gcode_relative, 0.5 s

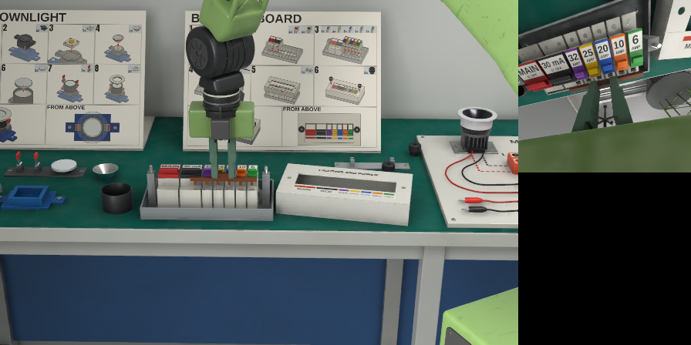R 850 181 68, 0 0 -100, -48 -88 0, 19. Base. Camera -427 755 744, 81 -41 -43, -45 -89 0

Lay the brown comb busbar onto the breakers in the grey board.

G91 G1 X-0.3 Y0.0 Z-3.0 A0.0 B0.0 C0.0 S9.3
